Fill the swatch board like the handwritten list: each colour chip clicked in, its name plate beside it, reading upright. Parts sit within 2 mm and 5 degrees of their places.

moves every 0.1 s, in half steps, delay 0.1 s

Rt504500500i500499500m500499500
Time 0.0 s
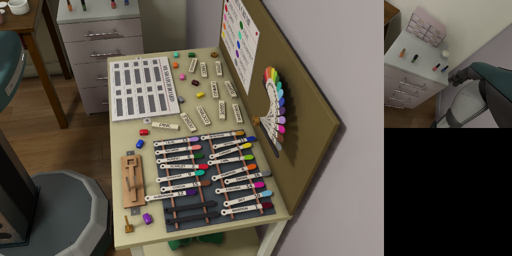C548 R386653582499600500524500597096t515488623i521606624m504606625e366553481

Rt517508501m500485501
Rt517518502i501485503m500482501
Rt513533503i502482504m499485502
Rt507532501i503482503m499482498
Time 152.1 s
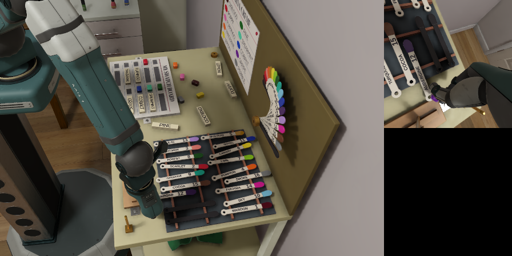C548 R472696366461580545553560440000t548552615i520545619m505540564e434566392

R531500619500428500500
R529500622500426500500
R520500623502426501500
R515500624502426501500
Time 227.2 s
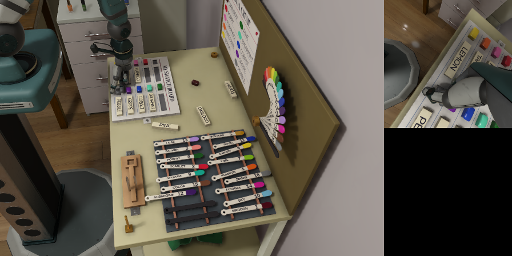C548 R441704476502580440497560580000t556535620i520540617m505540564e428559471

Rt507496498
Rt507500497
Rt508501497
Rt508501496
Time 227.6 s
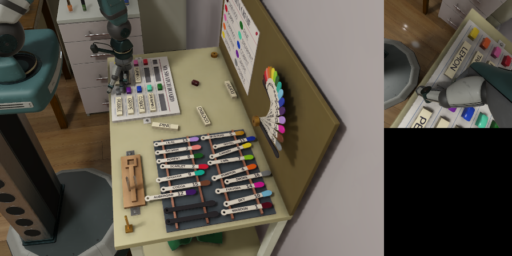C548 R441704476502580440497560580000t565532616i520540617m505540564e428559471

Rt507501496
Rt507501496
Rt507500496
R503498500t504500498
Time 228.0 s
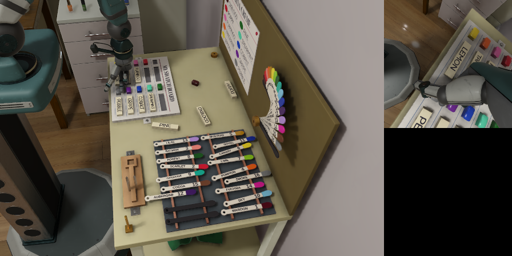C548 R441704476502580440497560580000t574533611i520540617m505540564e428559471

R506496499
R506488499i500501501
R503480500t494504502
R506470502500498500500t491507503
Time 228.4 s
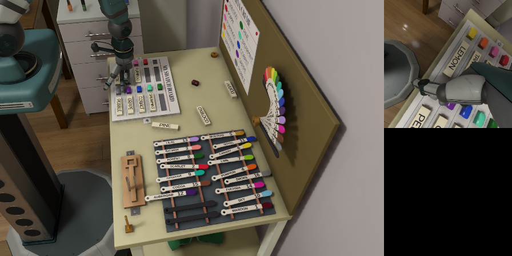C548 R442702476502580440497560580000t574534611i520542619m505540564e427557470

R516468505500496500500t490507503
R540476511500492500500t493506502
R563488514500490500500
R588496521500486500500t498502500
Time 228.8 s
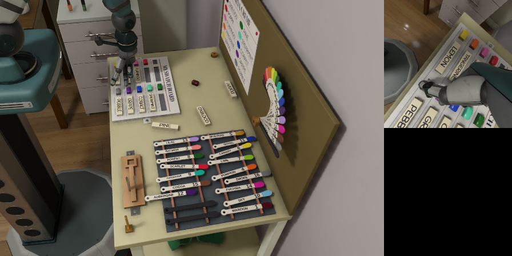C548 R448697477505580440493560580000t564541614i520542619m505540564e425555467

R605500525500486500500t499501500
R614500526500486500500
R617500526500486500500
R617500526500486500500
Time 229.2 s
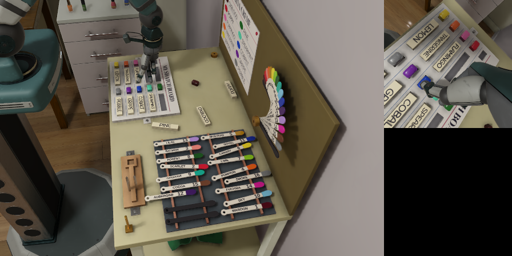C548 R473697483511580441484560578000t563542614i520542619m505540564e435563467

R619500527501488498500
R619500527501492498500
R618500525
R618500525
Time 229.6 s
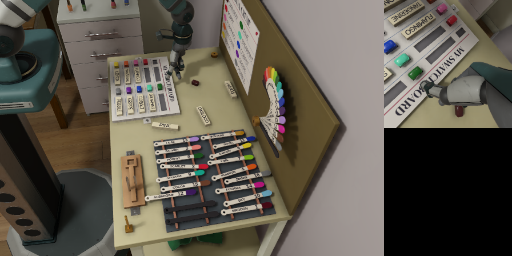C548 R495697488515580441479560577000t563542614i520542619m505540564e443572468

R615500525
R602500522
R588500518
R561498513
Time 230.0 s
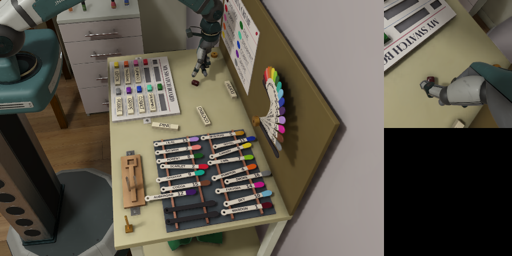C548 R520697493514580441479560577000t563542614i520542619m505540564e454592469

R537498509
R518498504
hold
hold
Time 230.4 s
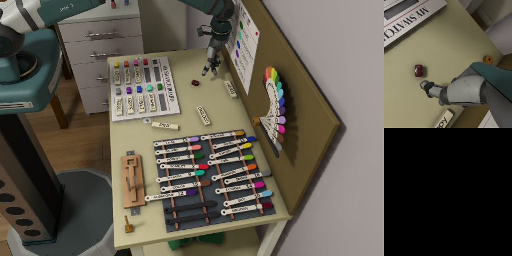C548 R525697494515580442480560577000t563542614i520542619m505540564e455597469

hold
Ri501513505
hold
Ri501513505
Ri501511503
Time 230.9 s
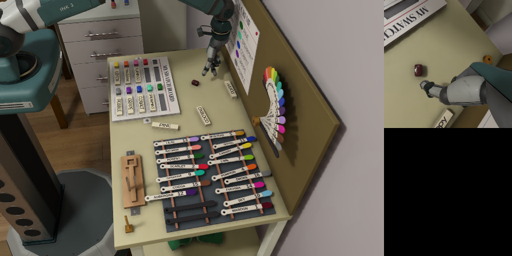C548 R525697494515580442480560577000t563542614i521553623m505540564e455597469

R500500500
hold
Ri500501500
hold
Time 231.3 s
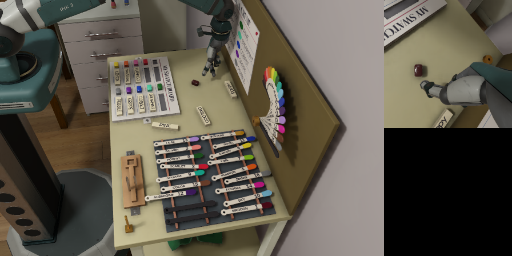C548 R525697494515580442480560577000t563542614i521562625m505540564e455597469

hold
R509500492506500487500
R520498480513500474500
R532496469517500460500
R540496463520500449500
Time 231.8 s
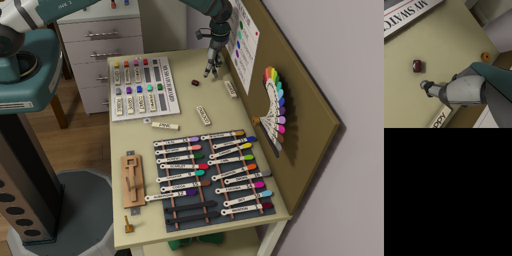C548 R527697492522581445485559580000t563542614i521562625m505540564e454592467

R545496459519500446500
R545498459517500450500
R539498467510500465500
R530500478504500482500
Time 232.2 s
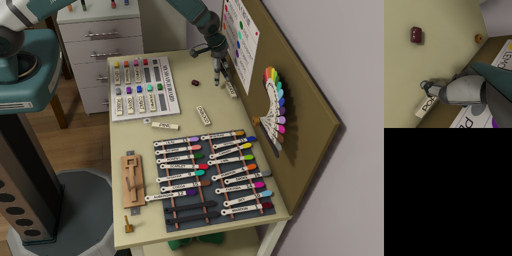C548 R539696484553573456507548587000t563542614i521562625m505540564e453581459

R517514488501500493500
R507526495
R501524498
R500518500
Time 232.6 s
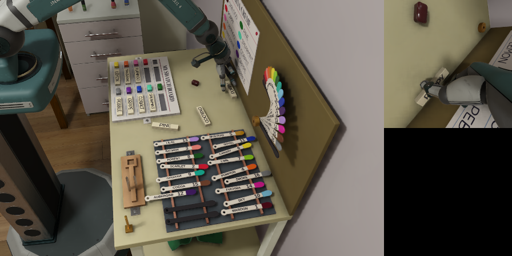C548 R542699482557570457509547588000t563542614i521562625m505540564e454584459

R496508499
R488502499
R480498497
R472500493
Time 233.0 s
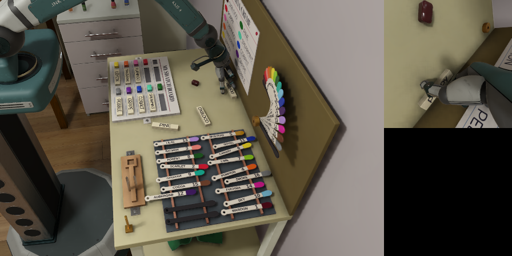C548 R540701481557570457509547588000t563542614i521562625m505540564e454583459

R469500491
R465500490i500501500
R465500490i500502500
R467500490i500502501
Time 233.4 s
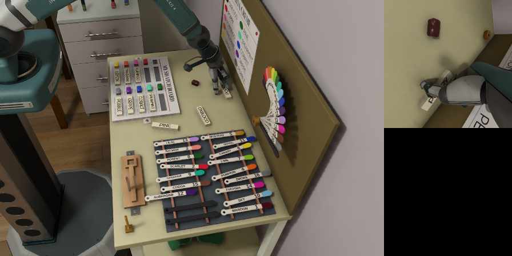C548 R534700480557570457509547588000t563542614i521561625m505540564e452580459

R467500490i499502501
R469502491
R478502493
R487500494i501501500
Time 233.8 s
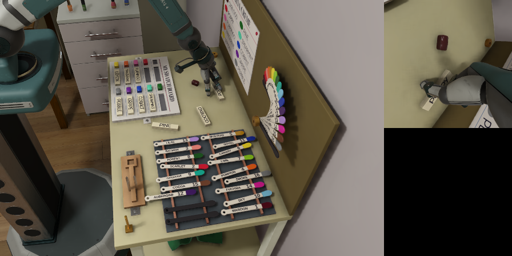C548 R527700478557570457509546588000t563542614i520562626m505540564e450576458

R496492499i502501500
R503482500498500503500i503500500
R507478501494500518500i501499500
R509482502487500533500i499499500
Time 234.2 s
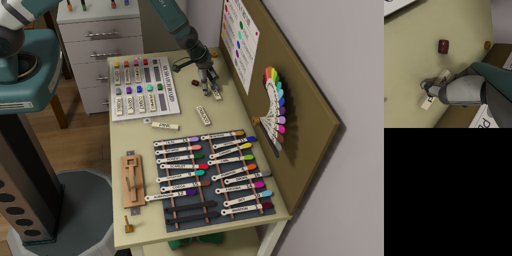C548 R526698478555571456508548588000t563542614i523563626m505540564e449574458

R512492504482500549500
R513498506480500558500
R512500504479500555500
R508500503484500543500
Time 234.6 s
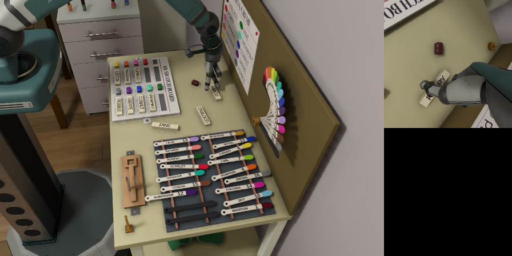C548 R527697478532579448492557582000t563542614i521562626m505540564e453581459

R502500501490502525500
hold
hold
hold
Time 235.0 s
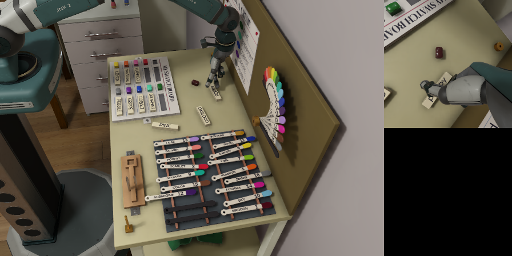C548 R528697478515580442480560577000t563542614i521562626m505540564e457593461

Ri500493500
Ri499484494
Ri499485494
hold
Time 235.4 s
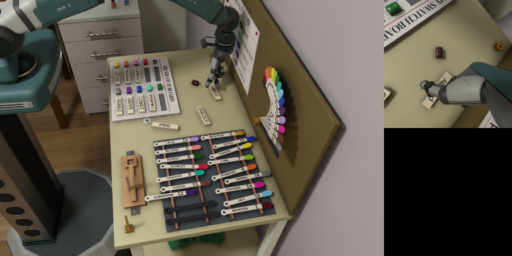C548 R528697478515580442480560577000t563542614i520548621m505540564e457593461

hold
Ri500499499
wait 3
R506516505500506500500t500499500
R513534510500512500500
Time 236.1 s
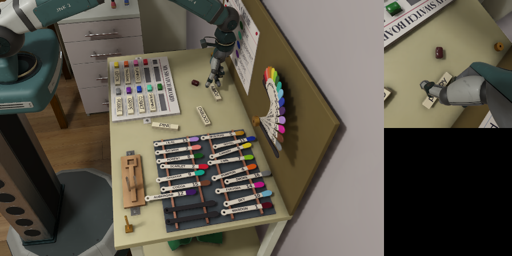C548 R528697478515580442480560577000t563542614i520545619m505540564e457593461

R511540509500510500500
R503532502
R498522499
R500516500
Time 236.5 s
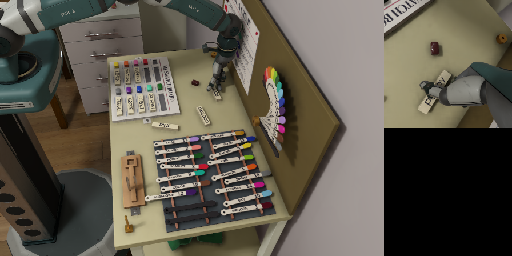C548 R529704480512580441484560578000t563541614i520545619m505540564e459600462

R500510500
hold
hold
hold
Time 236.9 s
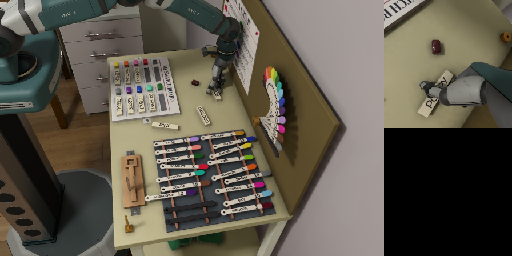C548 R529706480512580441484560578000t563541614i520545619m505540564e459602462

Rt492508501
Rt491509500
Rt491509500
Rt492507500
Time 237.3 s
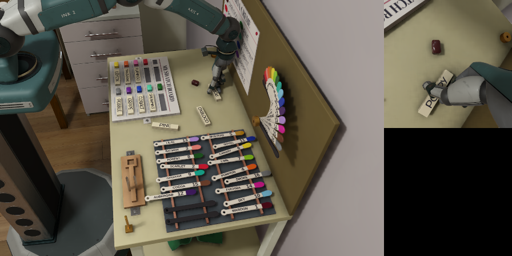C548 R529706480512580441484560578000t557547615i520545619m505540564e459602462

Rt492506500
Rt493506500
Rt493505500i500498500
hold
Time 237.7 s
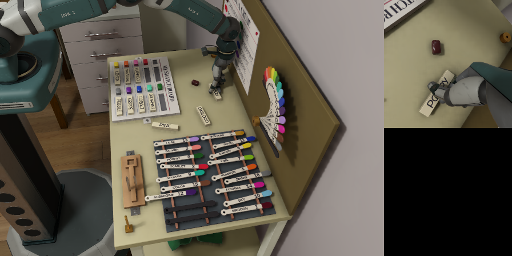C548 R529706480512580441484560578000t551552615i520546620m505540564e459602462

Rt493502501
Rt494501501i500498499
Rt494500502i500498499
hold
